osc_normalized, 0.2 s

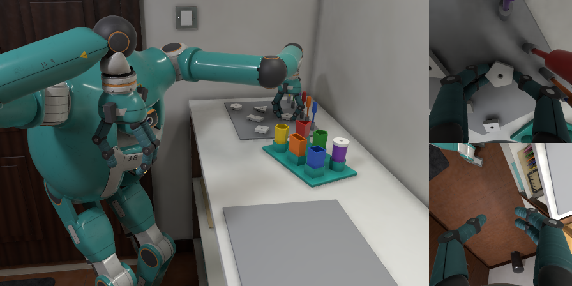R 401 -273 1068, 0 0 -100, 95 31 0, 48, tips 0 -33 145, 12 32 147, -12 33 146. L 330 579 877, 1 0 -100, 100 -1 1, 39, tips 0 29 145, 12 -27 147, -12 -27 146. Base. Camera 922 -712 1434, -53 73 -44, 81 59 1

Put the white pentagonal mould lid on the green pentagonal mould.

[0.000, 0.000, 0.000, 0.000, 0.000, 0.000, 0.23, 0.000, 0.000, 0.000, 0.000, 0.000, 0.000, 0.000, 0.000, 0.000, 0.000, 0.000, 0.006, 0.000, 0.000, 0.000, 0.64, 0.000, 0.000, 0.003, 0.000, 0.008, 0.000, 0.000, -0.001, 0.003, 0.000, 0.000, 0.000]
